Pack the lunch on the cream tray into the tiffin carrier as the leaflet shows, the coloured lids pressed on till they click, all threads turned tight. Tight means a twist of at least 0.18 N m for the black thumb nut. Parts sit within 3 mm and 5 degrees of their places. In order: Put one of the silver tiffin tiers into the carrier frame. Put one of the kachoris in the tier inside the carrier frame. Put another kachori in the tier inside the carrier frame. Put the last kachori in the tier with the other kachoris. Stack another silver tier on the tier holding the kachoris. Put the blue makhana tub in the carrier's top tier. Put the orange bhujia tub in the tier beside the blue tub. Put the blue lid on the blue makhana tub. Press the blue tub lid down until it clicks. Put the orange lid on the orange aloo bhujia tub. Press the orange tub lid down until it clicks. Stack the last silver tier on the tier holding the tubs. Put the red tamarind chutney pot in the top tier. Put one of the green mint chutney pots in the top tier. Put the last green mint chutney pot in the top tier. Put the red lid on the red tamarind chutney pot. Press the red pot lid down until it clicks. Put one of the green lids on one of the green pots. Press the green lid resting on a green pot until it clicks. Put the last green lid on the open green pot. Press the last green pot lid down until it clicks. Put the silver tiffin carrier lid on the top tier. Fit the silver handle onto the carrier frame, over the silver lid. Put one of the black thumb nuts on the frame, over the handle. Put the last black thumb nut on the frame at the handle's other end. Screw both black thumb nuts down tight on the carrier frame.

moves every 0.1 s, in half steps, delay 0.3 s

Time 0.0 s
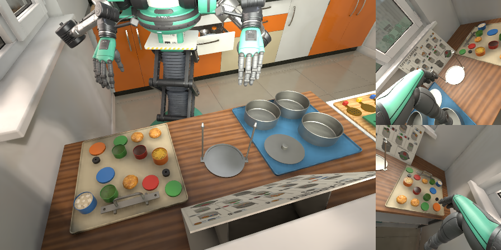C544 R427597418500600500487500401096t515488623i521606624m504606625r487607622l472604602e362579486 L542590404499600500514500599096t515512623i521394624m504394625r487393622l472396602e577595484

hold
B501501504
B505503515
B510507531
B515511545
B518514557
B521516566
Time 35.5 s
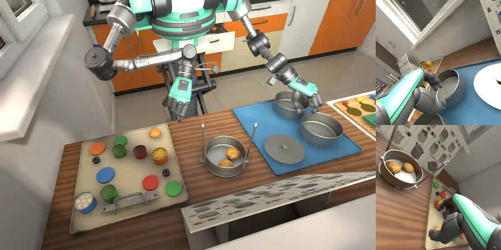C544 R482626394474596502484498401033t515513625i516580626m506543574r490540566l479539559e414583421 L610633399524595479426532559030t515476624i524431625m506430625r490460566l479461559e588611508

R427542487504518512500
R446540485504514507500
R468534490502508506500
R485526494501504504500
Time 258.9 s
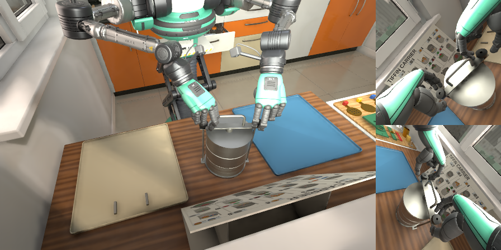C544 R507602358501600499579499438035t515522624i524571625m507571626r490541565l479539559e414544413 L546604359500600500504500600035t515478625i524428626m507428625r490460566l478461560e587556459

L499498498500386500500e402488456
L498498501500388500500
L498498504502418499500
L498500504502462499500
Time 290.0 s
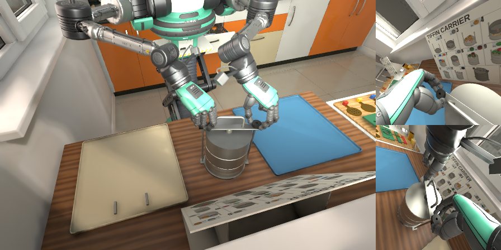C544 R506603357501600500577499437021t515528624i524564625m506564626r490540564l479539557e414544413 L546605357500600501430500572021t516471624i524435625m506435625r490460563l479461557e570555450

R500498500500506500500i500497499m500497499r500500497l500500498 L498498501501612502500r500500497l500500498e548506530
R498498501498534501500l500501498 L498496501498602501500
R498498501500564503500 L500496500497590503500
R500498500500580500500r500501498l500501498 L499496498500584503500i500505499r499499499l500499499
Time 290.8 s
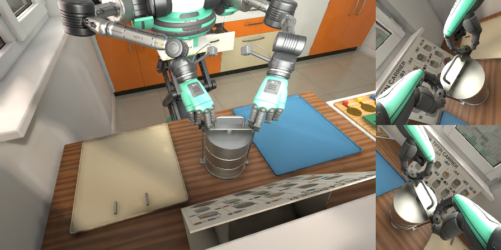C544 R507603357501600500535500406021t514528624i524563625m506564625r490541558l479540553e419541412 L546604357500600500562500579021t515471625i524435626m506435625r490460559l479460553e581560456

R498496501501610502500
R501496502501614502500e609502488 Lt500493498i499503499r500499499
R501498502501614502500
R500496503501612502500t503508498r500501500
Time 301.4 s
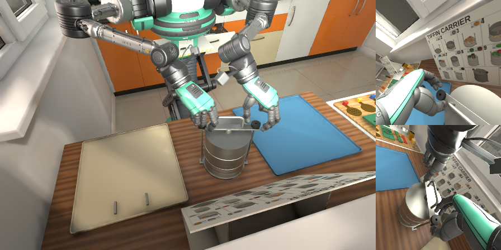C544 R506603357501600499578499437034t515522625i524571625m507571625r490540566l479539560e414543414 L545605356499600501413499549034t515477625i524429626m507428626r490460566l479461559e558555447

hold
R497500500500502500500t500507500i500495500m500495500 L498500501502502499500t500493500i500506500m500506500
R498502501502504499500 L498500501502504499500
Ri500495500m500495500 Li500506500m500506500
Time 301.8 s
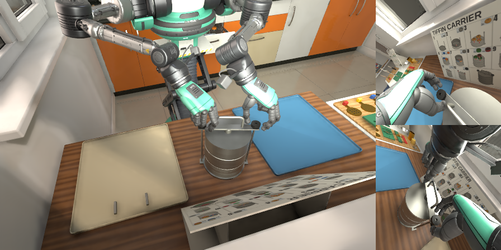C544 R506603357501600499578499437034t515522625i524571625m507571625r490540566l479539560e414543414 L545605357499600501412499547034t515477625i524429626m507428626r490460566l479461559e558555447

Rt500501499i500495500m500495500 Lt500494500i500506500m500506500
Ri500495500m500495500 Lt500499500i500501500m500506500
Ri500495500m500495500 Lt500497499i500502499m500502499
Rt501502500i499500500m500499500 Lt501492498i499504499m499503498r500499499l500500499
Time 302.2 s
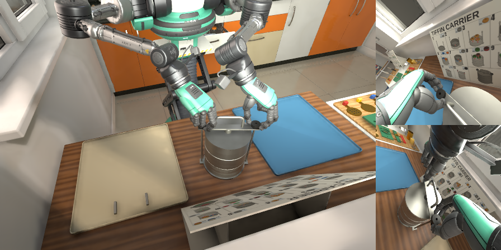C544 R506603357501600500577499436024t514527625i524566625m507566625r490540566l479539560e414543414 L545605357500600501412499548023t515472625i524434626m507434626r490460566l479461559e558555447

Rt502508499i499499499m499499499r500501499l500500499 L500500500500508500500t501490497r500500497l500500497e513494503
Rt502510498i499499499m499498498r500500497l500500497 L500500500500546500500t501492498i499503499m500502499e563494513
Rt501510498i500497499m500496498 L500500500500586500500r500500497
Rt501508498i500496499r500500497 L501500502500608500500i500504499r500500497l501499498
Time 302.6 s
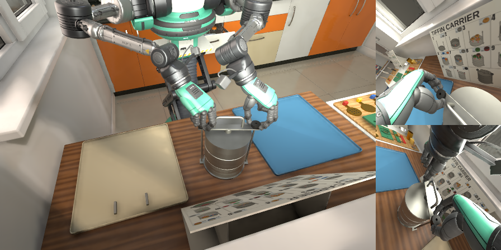C544 R506603357501600500577499436023t514525624i524563626m507563626r490540566l479539560e414543414 L545605357500600501413499549021t515471625i524435626m506436626r490460565l479461559e559555448

Rm500496499r500500497l501501498 L501498502501612502500t500493498m500503499
Rl501501498 L498498501501612502500t499492498i500505499r500499497l500499498e569510534
R500498500500504500500r500500497l501501498 L497498500498608501500i499506498l500499498
R498498501501530502500l500500498 L497498500498600501500m500504498r500499498e523510515
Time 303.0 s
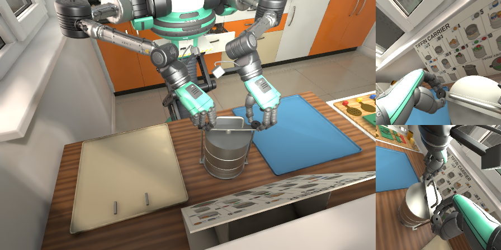C544 R506603357501600500577499436021t514527624i524563625m507563625r491540562l479539557e414543414 L545605357501600501457499590021t516470625i524434626m507436626r490460562l479461556e579556455

R498498501500562503500 L498496501500590503500r500499498l500499498
R500498500498578501500r499501499l500501498e524496491 L498496501500582503500t501492498i499505499
R500498500497578500500 L498496501498576501500
R498498501500572500500 L499494498498572501500
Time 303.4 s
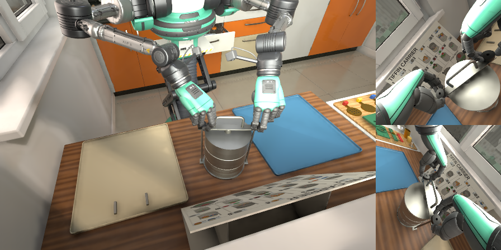C544 R506603357501600501566500425021t514527624i524563625m506563625r491540559l479540554e415541413 L545605357501600500530499595020t514470625i524435625m506436625r490459559l479459554e585558458

R498498501500572500500r500501499 L499494498500566500500
R500498500501586502500e571488483 L497496503500544500500
R498496501501602502500
R500496503501610502500e602496486 L500496503500504500500
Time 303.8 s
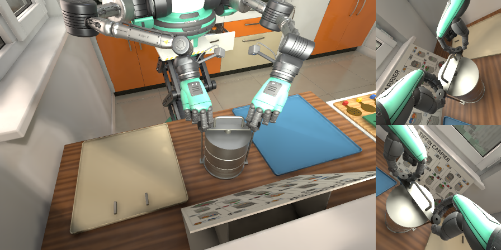C544 R506604357501600500518500402021t514527624i524563625m506563625r490541558l479541553e423541411 L545604356499600500575501567021t515471625i524435626m506436625r490458558l478459552e574559452

R503496503498614501500e610500493
R500496503500614503500
R500496503501608502500
R501496504502572499500e566518505
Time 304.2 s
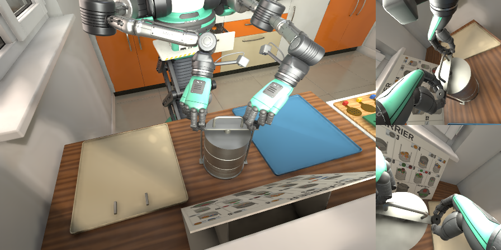C544 R506603357501600500447501415021t514527624i524563625m506564625r490541558l479541552e442540408 L545604357499600500583501556021t515471625i523435626m506436625r490458558l478459552e570558451

R501496504500530500500
hold
hold
R498496501500498500500t501506499r500501500 L498496501498498501500t500493498i500503499m500502499
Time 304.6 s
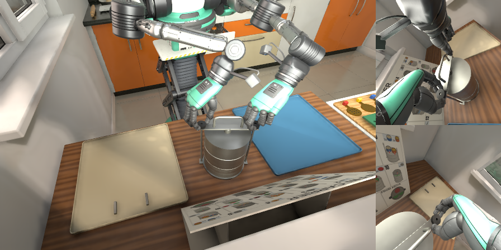C544 R506603358501600500407501462021t514528624i524563625m506564626r490541558l479541552e456544409 L545604356499600500583501556021t515471625i523435625m506436625r490458558l478459552e570558451

R498496501500496500500t500502500i500499500m500498500 L498496501498496501500t500497500i500501500m500501500
Rt500499500i500501500m500501500r500499500 Lt500501500i500499500m500499500
R497498503500490500500t500499500r500499500 L497496503t500501500i500499500m500499500
R498500501500454500500t500498500i500502500m500502500 Lt500502500i500498500m500498500
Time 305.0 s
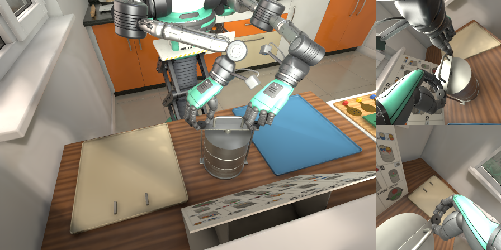C544 R506603358500600500407500462021t514527624i524563625m506564626r490542558l479541552e456544409 L545604356499600500582501557021t515471625i524435625m506436625r490458558l478459552e571558451

R498500501500414500500t500498500i500503500m500503500e424474495 Lt501502500i500497500m500497500
R498500501500392500500t500495500i500506500m500507500r500500501l500500501 Lt501505500i500495500m500495500r500500501l500500501
R498500501500388500500t501497500i500506500r500500502l500499504 Lm500495500r500502503l500502503
R500500500502388499500m500504499r500501504l500499503e398492511
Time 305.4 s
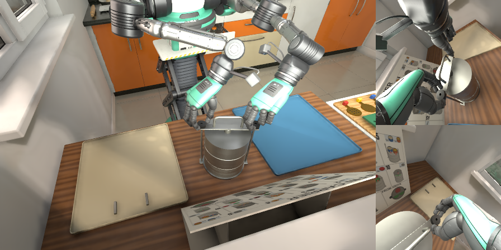C544 R506603358500600500419500442025t514525624i524565625m506566626r490541558l479541552e448541408 L545604357499600499582502557025t514474625i524433626m507434625r490458558l478459552e572558451

R500500500502390499500r500500504l500499503 L501500502500494497500r500502504l500501503
R501498502499398498500r500500504l500500503 L503500500500468497500r500500502
R501498502499410498500r499500503l500500502e433508519 L503500500500442500500t500500499r500500502l500500502e567506531
R500500500500416497500m500499500l500500502 L501500502498430501500r500500502
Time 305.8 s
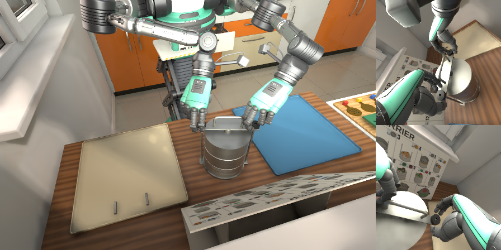C544 R506603358499600500486500401034t515522624i524571625m506572625r491541561l479540555e427539410 L545604357499600499582501558034t515478625i524429626m507429625r491460561l478461555e572559452

R502500499500416497500r500500502e460504514 L500500503498426501500l500500502
R499500498500418497500 L498502501500424500500r500500502
R499498496500440497500l501499501 L497500500501418502500r499499502l501500502e505494503
R499500496500472497500r500499501 L499500498501408502500
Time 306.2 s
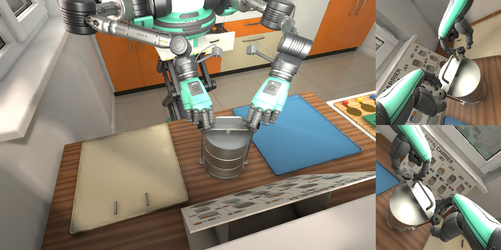C544 R506603358500600500551500414035t515522624i524571625m506572625r490541564l478540558e416541413 L545604357500600499552500585034t515478624i524429626m507429625r491461564l478461557e584559458

R502500499502492499500 L500498500500400500500
L501498502500398500500
L500498500500398500500
L500500500500398500500
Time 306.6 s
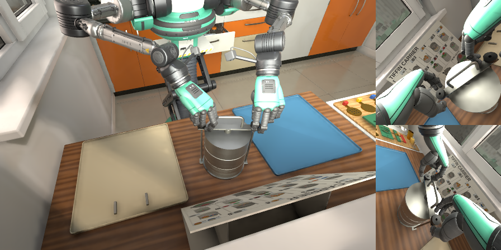C544 R506603357501600499577499437034t515522624i524571625m506571625r490540566l479539559e414542414 L545605357500600501493499600034t515478624i524429626m507429625r490460566l479461559e583557456

L498500501502422499500e420490472
L497500503503462500500
L500498503
R501498502 L503498503500498500500
